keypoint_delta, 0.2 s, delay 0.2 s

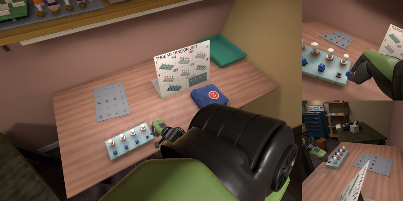R 15 765 273, -22 98 -2, -33 -6 94, 0, tips 16 38 124, 16 55 125, 7 45 62, -11 43 56. Base. Head -40 57. Camera 836, 0 84 54, 100 0 0

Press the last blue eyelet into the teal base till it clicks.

R494517501501501500501501500t503517494i503484493m500500501r500500500 B500500500 E500500
